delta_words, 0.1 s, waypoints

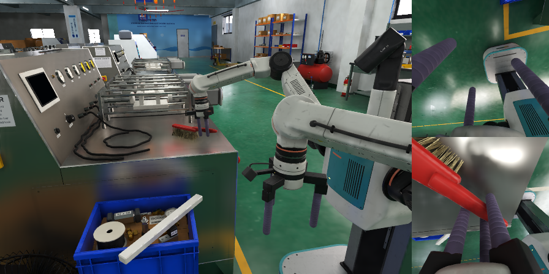R -5 446 1266, 12 99 -8, 55 0 84, 34. L 182 397 523, 0 100 0, -20 0 98, 116. Camera 1252, 0 34 94, 100 1 0

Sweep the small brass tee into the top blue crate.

R left 4 up 9 near 1 tipaway 0 close 10 L near 1 tipaway 0
